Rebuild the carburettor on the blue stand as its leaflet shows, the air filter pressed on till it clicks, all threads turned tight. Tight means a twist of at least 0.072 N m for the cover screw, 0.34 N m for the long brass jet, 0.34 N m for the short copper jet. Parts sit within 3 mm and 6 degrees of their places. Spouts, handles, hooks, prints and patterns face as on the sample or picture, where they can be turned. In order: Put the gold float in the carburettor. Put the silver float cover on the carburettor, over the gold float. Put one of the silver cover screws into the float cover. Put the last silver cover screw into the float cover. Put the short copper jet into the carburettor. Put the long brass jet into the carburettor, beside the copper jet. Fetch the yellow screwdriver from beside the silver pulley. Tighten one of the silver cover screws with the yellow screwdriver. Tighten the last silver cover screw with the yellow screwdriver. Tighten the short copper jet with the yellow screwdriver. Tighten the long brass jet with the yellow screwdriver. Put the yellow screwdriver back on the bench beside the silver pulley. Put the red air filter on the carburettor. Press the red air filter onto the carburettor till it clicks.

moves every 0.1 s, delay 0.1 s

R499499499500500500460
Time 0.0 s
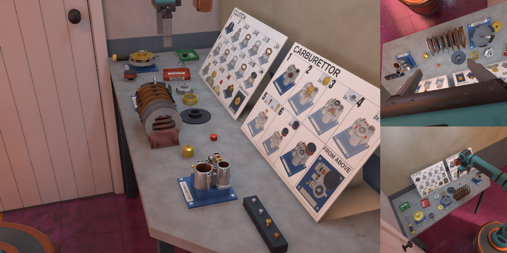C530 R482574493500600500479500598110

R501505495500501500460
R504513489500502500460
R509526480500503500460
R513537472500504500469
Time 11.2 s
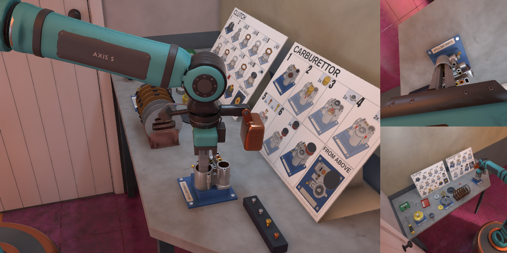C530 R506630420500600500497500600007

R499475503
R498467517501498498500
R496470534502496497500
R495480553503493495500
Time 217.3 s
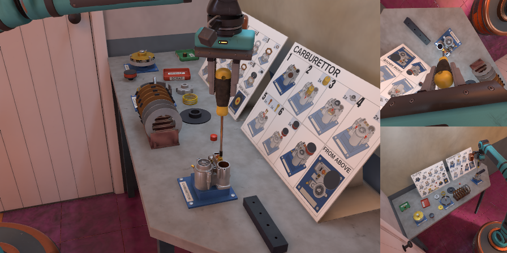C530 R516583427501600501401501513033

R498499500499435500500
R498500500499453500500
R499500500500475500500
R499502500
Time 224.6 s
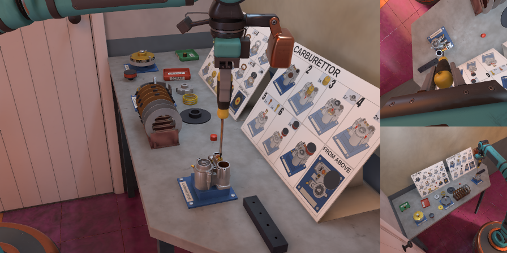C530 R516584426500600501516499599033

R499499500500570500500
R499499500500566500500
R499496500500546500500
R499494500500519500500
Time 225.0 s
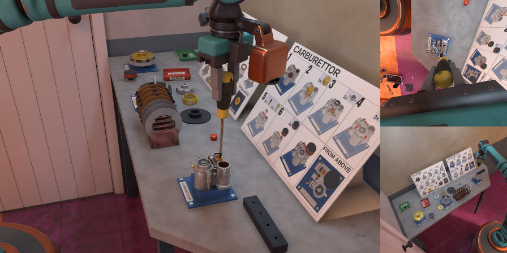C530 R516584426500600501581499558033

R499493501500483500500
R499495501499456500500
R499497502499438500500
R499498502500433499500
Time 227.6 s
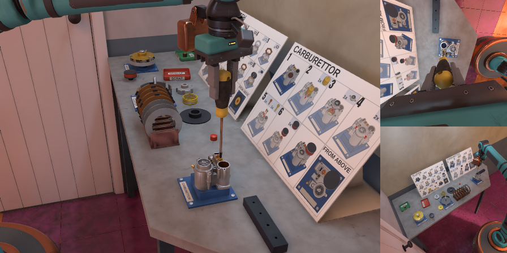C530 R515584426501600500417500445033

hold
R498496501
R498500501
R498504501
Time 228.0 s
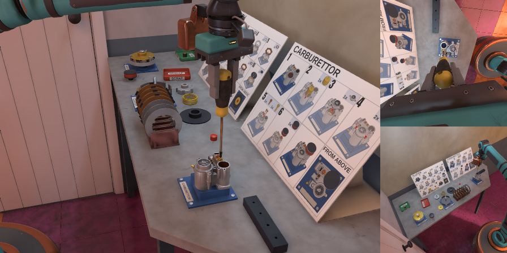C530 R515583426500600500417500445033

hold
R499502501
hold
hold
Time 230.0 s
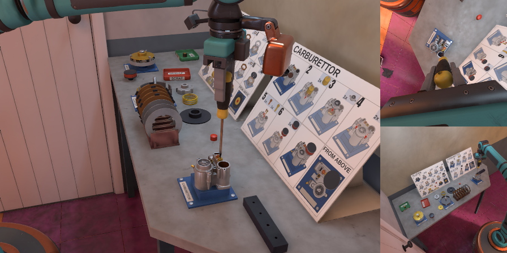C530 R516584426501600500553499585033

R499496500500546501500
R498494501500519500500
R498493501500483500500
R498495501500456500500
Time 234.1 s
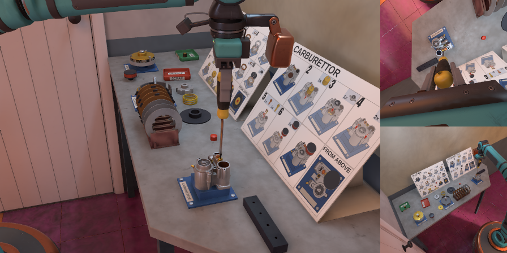C530 R516584426500600500509500600033

R499501500500566500500
R499501500500566500500
R498501500500566500500
R498501500500565500500
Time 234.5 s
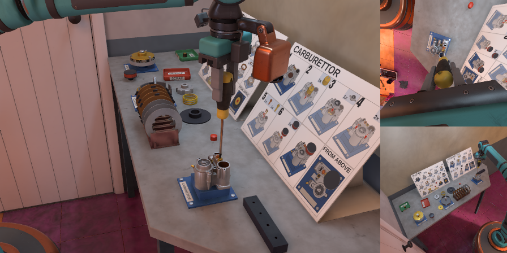C530 R516584426500600500575500566033

R498501500500565500500
R498501500501565500500
R499501500501564500500
R499502500501555501500
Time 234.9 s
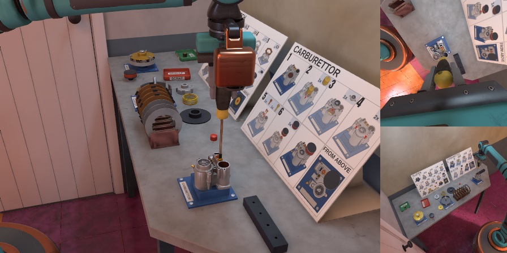C530 R516585426501600500600499496033

R499502501501543501500
R499502501500531500500
R498501501500523500500
R499501501500518500500
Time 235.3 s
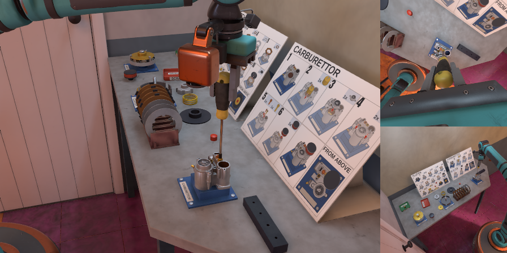C530 R516585426500600500583500445033

R499501500501515500500
R499501500501512500500
R499501500501510500500
R499501501500508500500
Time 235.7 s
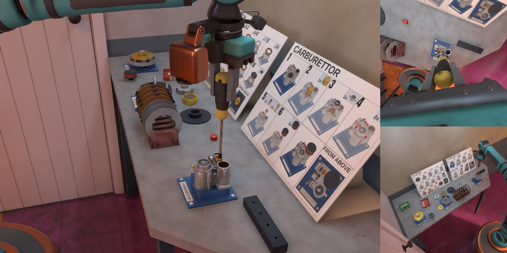C530 R516585426500600500572500430033

R499501501500507500500
R499501501500506500500
R499501501501506500500
R499501500501506500500
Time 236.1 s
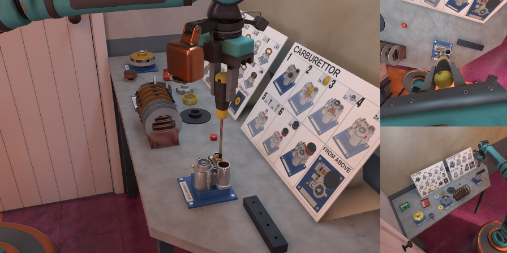C530 R516585426500600500567499426033

R499501501501506500500
R499501501501506500500
R499501501500506500500
R499501501500506500500
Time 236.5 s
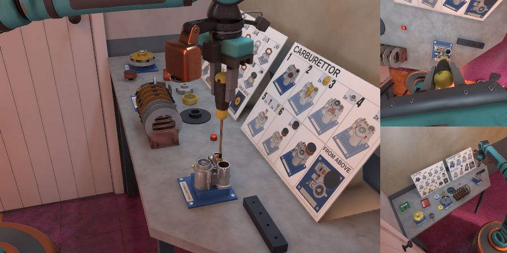C530 R516585426500600500562500422033

R499501501501506500500
R499501500501506500500
R499501500501506500500
R499501501501506500500
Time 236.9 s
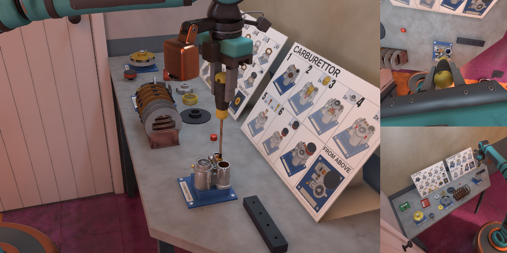C530 R516585426500600500558500419033

hold
R499501501500504500500
hold
R499501501501503500500
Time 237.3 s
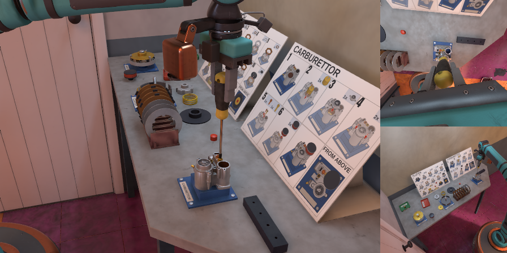C530 R516585426500600500555500416033

R499501500501503500500
hold
R499501501501503500500
R499501501500504500500
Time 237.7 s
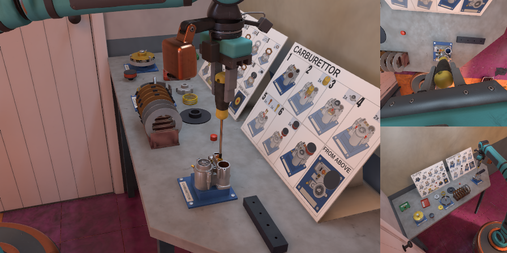C530 R516585426500600500554500416033

hold
hold
R499501500501503500500
R499501500501505500500
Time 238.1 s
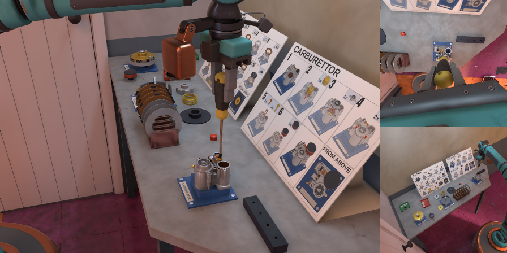C530 R516585426500600500552500415033

R499501501501506500500
R499501501500506500500
R499502501500506500500
R499502501501506500500
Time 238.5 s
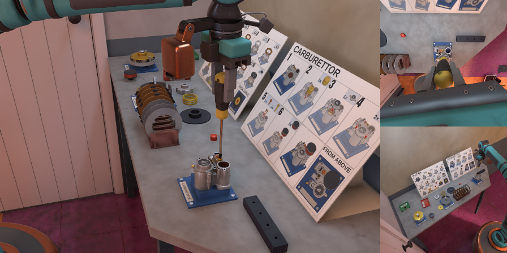C530 R516585426500600500549500413033

R499502500501507500500
hold
hold
hold
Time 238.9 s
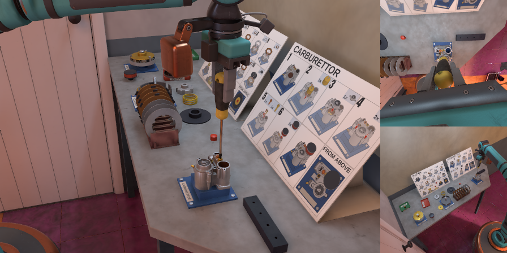C530 R516585426500600500544500410033

R499498501500498500500
R499495501500492500500
R499494501500474500500
R499494500500455499500
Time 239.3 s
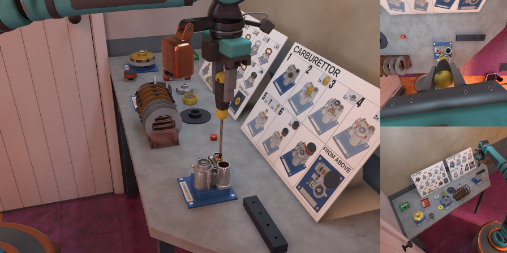C530 R516584426500600500548500413033

R499496500500441499500
R499497500500437499500
R500497501500436500500
R500497501500436500500
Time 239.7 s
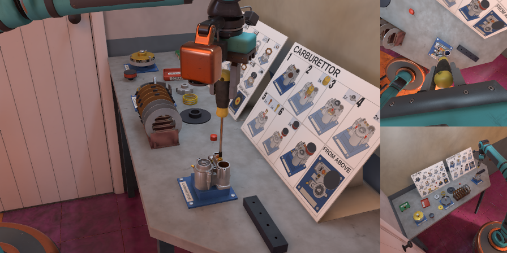C530 R516583426500600500592500460033

R500497501499435500500
R499498501499435499500
R499497501500435499500
R499497501500436499500
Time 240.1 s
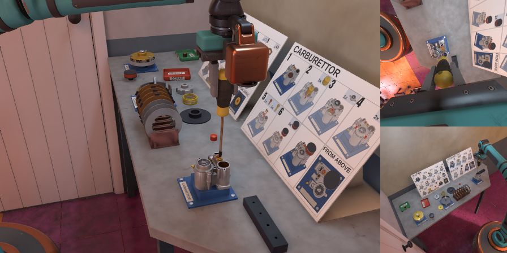C530 R516583426500600500594500534033

R499497501500436500500
R499497502500436500500
R499497502500435500500
R499497502500435499500
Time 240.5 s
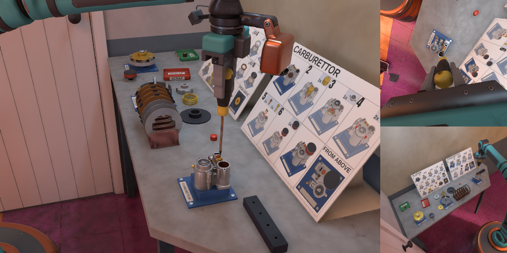C530 R516582426500600500546500589033

R498498501500435499500
R497496501500439499500
R496487501501456499500
R494479502502475497500
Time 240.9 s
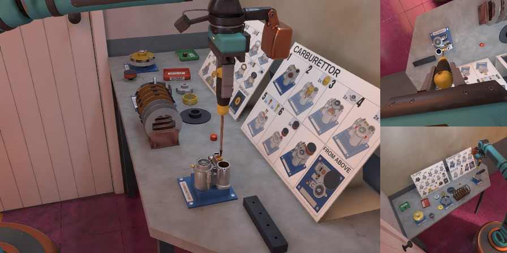C530 R516582426501600500474500597033

R486481503505489492500
R478490505508492487500
R472500506510492483500
R470505506511491481500
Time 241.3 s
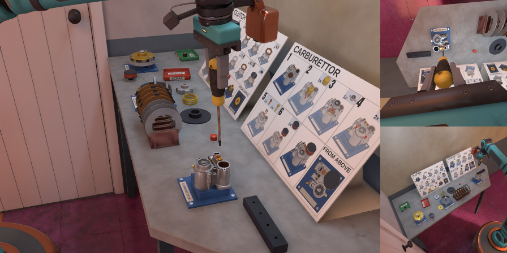C530 R512577427510599507458498591033

R470509506511491481500
R469510507511491481500
R469510507512491482500
R469510507512491482500
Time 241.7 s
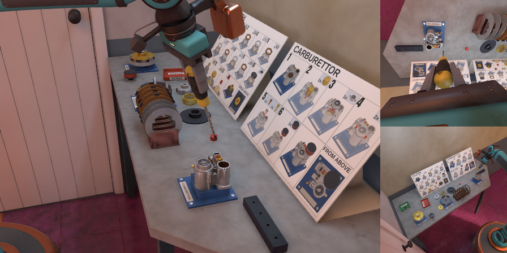C530 R502581430529593522448497585033

R471512507512491482500
R472514506512492482500
R473517506513493482500
R474519506513493482500
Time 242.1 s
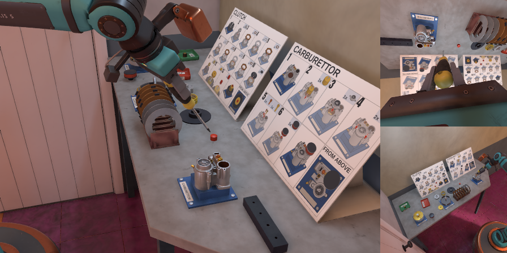C530 R493585432545581538438497579033

R475522506514493482500
R476525506514493482500
R478529505515494483500
R480532505515495483500
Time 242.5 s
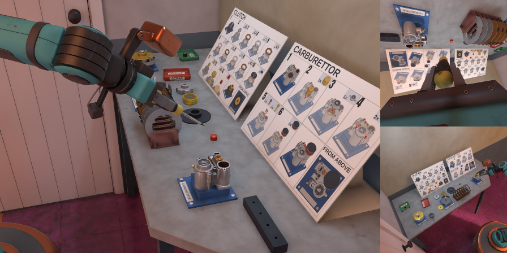C530 R485592434555565552432498574033

R482536504516495484500
R483537505516495484500
R484538504516495484500
R484539504517495484500
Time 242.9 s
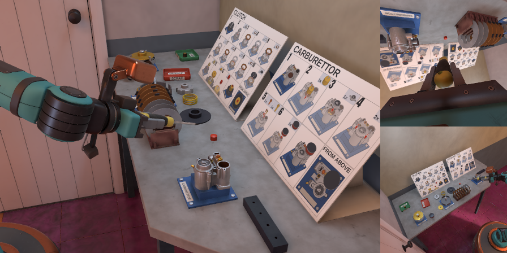C530 R479605435562540567427498568033

R484542503517495484500
R484546503516496485500
R487553502513497488500
R490557502509497491500
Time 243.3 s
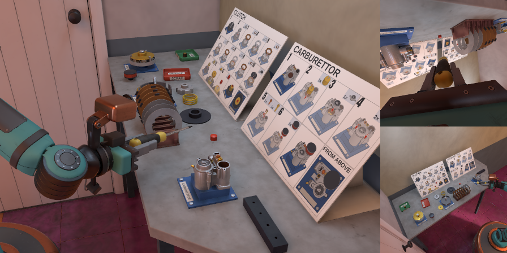C530 R474620436564514576424499565033

R495554501505498495500
R497547501
R499533501
R498522501
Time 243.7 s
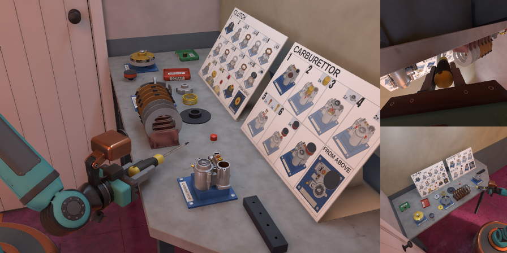C530 R472638437563506577422500563033

R499511501
hold
hold
R499499500
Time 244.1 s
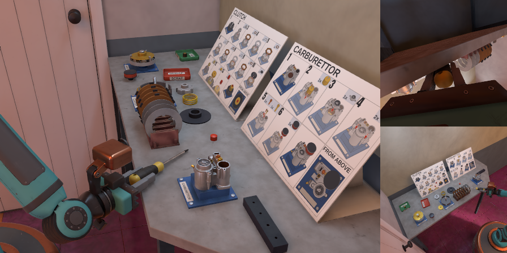C530 R472642437563506578422500563033

hold
hold
hold
R499499500500500500513
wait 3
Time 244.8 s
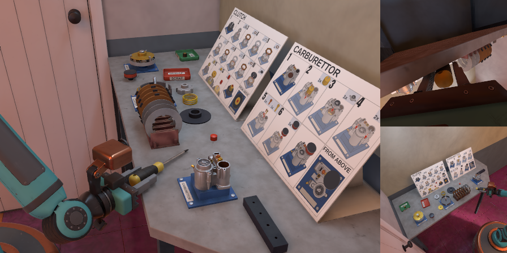C530 R472642437563506578422500563046

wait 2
R500499501496500503500
R500499502491500507500
R500498502486500511500
R499499501483500513500
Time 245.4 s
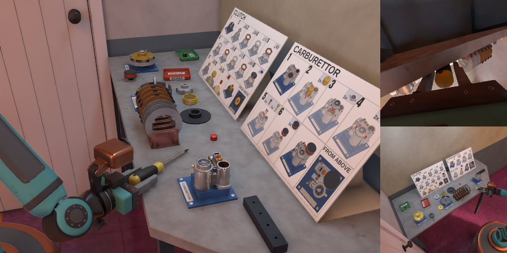C530 R472643437563511577422500563046

R500499500482501514500
R499500500482501515500
R499499500482501515500
R499500499482500515500
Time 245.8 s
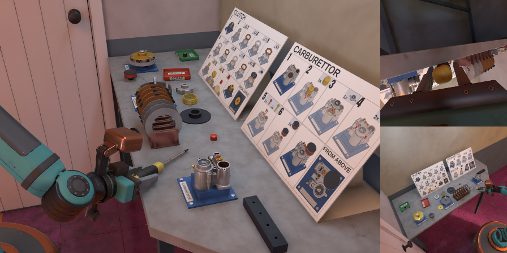C530 R472643437559535573422500563046

R499500499482500514500
R499500498482500514500
R498500499483500515500
R498499498484499516500
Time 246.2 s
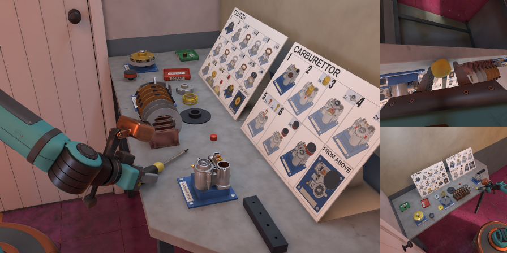C530 R472643437552556564422500563046

R498500499485499517500
R498501499485498517500
R498501500486498518500
R498500499486497518500
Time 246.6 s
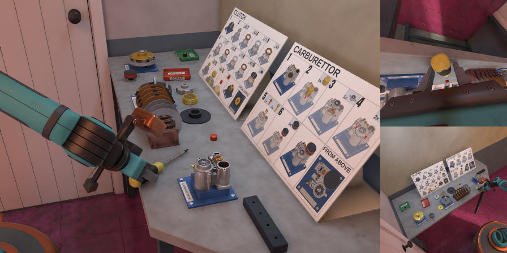C530 R472644436539576552422497563046

R498500499487497519500
R498499499487497519500
R498499499487498519500
R498499499487498519500
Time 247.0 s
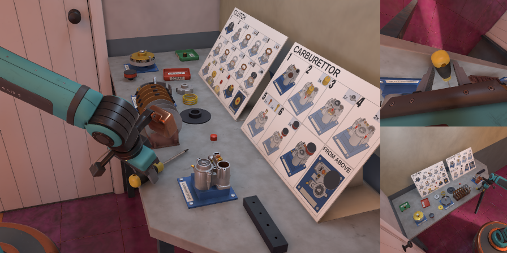C530 R471644436518591538422489561046

R498498499487498518500
R498498499487497518500
R498498499488498517500
R498498499490498515500
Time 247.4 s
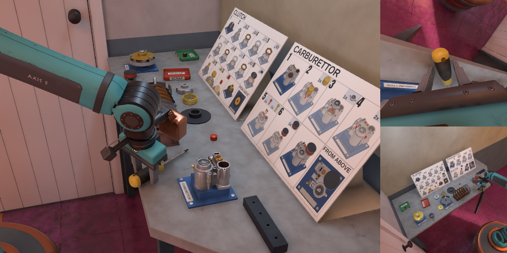C530 R471644436497597524423482562046

hold
R499498500497499505500
hold
hold
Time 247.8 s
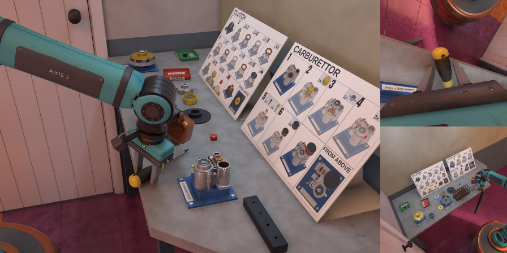C530 R471644435483597515425478562046

hold
hold
R499499500500500499475
hold
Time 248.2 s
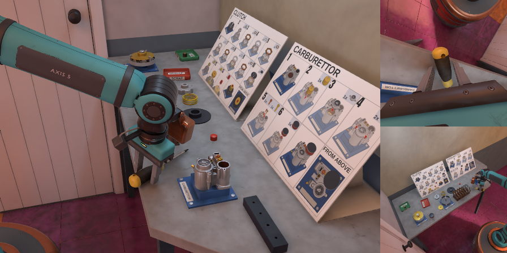C530 R471644436483597514425477562046

hold
R499499500500500500500
hold
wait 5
R499487500
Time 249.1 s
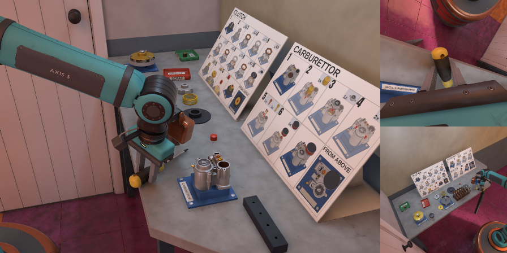C530 R471644435483597514425478562033

R499473500
R499454500
R498441500
R498433501
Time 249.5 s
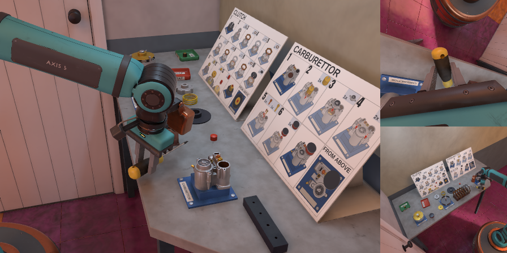C530 R471634435483598514425478562033

R498431505
R496437518500501500500
R492447533500503500500
R488465550500504500500
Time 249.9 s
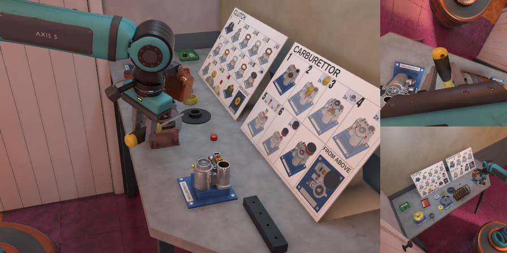C530 R470613438483598514425478562033

R486481561501505500500
R485495567501505500500
R485500569501506500500
R484503569501506500500
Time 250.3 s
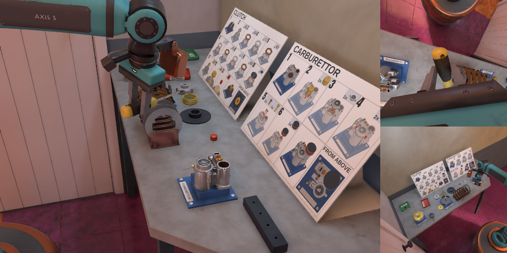C530 R466606458484598515429478567033

R484503569501506500500
R484504569501506500500
R485503569501506500500
R485503569501506500500
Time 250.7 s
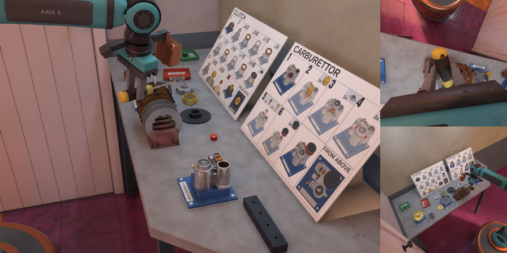C530 R461608481485598516433478571033

R485503569501505500500
R485504569501505500500
R485504569501505500500
R485504569501506500500
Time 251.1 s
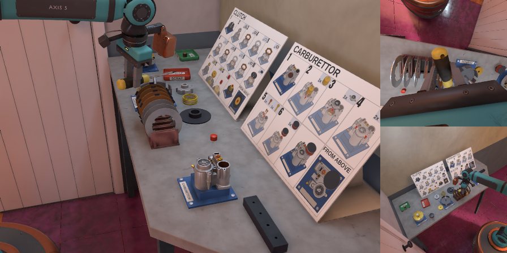C530 R456609504486598516438478575033

R485503569501506500500
R485503569501506500500
R485503569501506500500
R485503569502506500500
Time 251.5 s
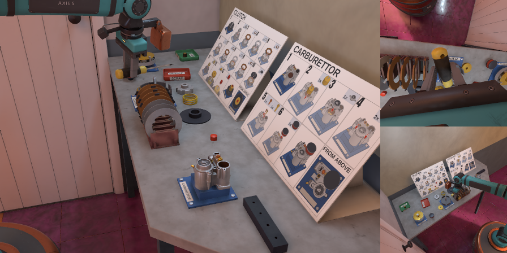C530 R451610527487598517443479579033

R485503568501506500500
R485503568501506500500
R485503568501505500500
R485503568501505500500
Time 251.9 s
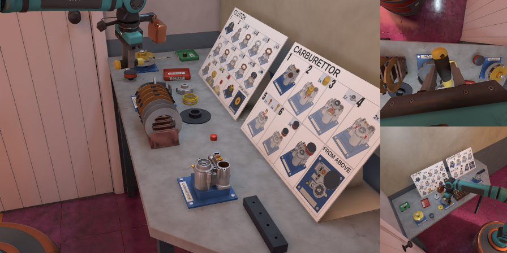C530 R446611550488598518448479583033

R485503568501506500500
R486503568501506500500
R486503568501506500500
R486503568501505500500
